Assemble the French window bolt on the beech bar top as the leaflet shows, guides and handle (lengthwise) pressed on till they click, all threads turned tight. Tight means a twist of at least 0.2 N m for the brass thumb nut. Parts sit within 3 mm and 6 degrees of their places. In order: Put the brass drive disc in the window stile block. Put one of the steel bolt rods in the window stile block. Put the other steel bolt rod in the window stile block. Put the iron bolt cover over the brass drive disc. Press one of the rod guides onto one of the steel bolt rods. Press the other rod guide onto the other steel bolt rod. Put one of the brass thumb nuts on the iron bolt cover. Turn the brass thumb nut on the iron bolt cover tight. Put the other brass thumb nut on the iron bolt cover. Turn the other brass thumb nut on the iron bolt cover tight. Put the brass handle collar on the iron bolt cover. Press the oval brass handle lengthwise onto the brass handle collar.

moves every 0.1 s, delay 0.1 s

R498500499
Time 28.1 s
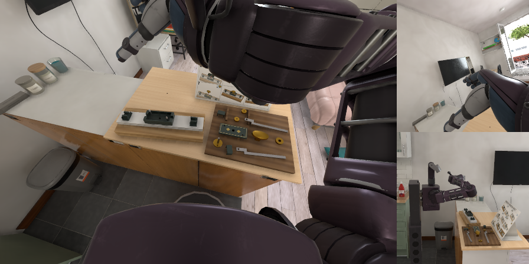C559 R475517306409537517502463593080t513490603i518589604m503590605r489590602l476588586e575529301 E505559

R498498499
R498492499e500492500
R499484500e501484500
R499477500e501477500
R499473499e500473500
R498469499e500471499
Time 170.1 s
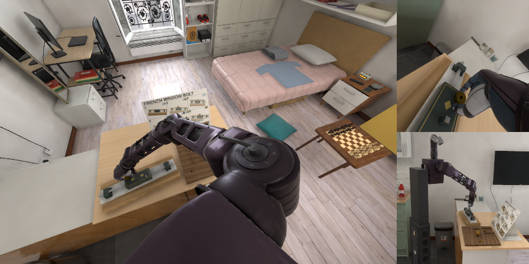C555 R407673300501600501408501461015t513520604i513558605m505536560r492534554l482533548e481590315 E452555

R501499498500477500500t500501500m500500503r500500502l500500502e500518485
R500500498500478500500t500505500i500495500
R500501498500481500500
R500500498500494500500t500505500i500495500
R500499499500512500500t500505499i500495499
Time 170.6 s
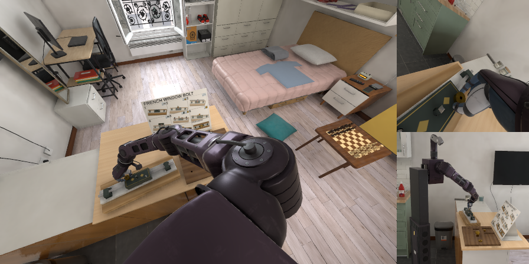C555 R407673300500600500424500435011t513522605i513556606m505536563r492534555l482533550e479595309 E452555

R500499499501525500500t501513496i502488496m500500498r500500498l500500498
R501500499501529500500t502521493i503481493m500500497
R501500499500529500500i503480492r500500497l501500498e509494513
R501499498499529501500t502521493i503479492m500500497l501501498
R500499498499529501500r500500498
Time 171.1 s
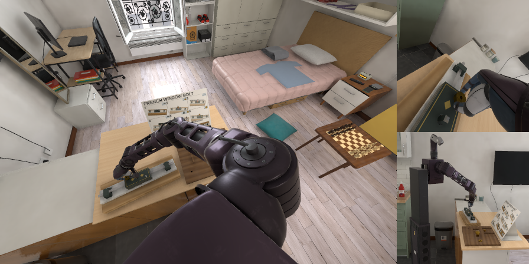C555 R407672300501600500403501474009t512524604i512555605m505536559r492534552l482533547e485593315 E452555

R500499498500530501500t503521493m500500497r500500498l500500498
R500500498500536500500r500500498l500500498
R500500499500547500500e511530475
R500499499501556500500t505521493m500500497r500500498l500500498
R500499499501560500500e490522461
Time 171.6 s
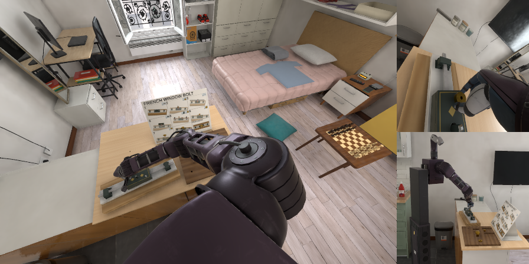C555 R407672299500600499408501540009t512524604i512555605m505537556r492534550l482533545e490605307 E452555

R501499499501561500500
R501500498501561500500m500501498r500501499l500501499e468503456
R501499498t501511497i502489497m500501500e474494477
R501499498501497499500t499500500i500499500m500500501r500500501l500500501e496492510
R501499499500462499500t500498500i500502500r500499501l500499501e517493534
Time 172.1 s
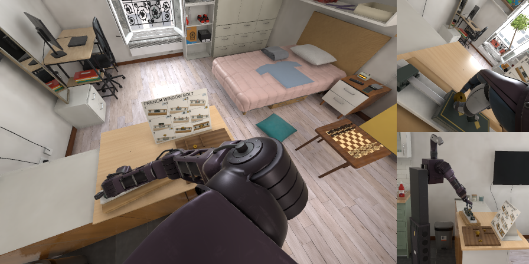C555 R407673300500600500452500588011t512523605i512556606m505537554r492534548l482534543e482607296 E452555

R502500499500447499500t500497500i500503500
R502500499500443500500
R501500498499442500500e509476538
R500500498499450500500
R500499500499463500500
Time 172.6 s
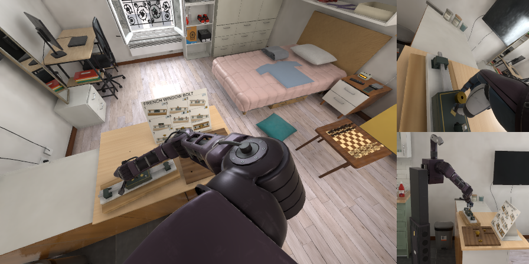C555 R407673299500600500401500517015t512520605i512559606m505537554r492533549l482533544e488599312 E452555

R500499500499472500500i500499500m500499503r500500502l501500501
R500499499499475500500r500500503
R500499499500476500500m500500503r500500502l500500501
R499499500500478500500l500500501e482481501
R499499502501480500500m500500502r500500501l500500501
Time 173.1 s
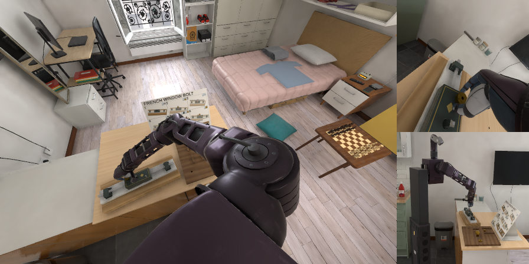C555 R407673299500600500404500473014t512520605i512559606m506536558r492533552l482533546e480588316 E452555

R499499499500480500500r500500502l500500501
R500499498500479499500m500500502r500501503l500500501e506519489
R501499498500479500500m500500502l500500501
R501500498500479500500t500506500i500493500m500501503r500500502l500500504
R500500498500481500500
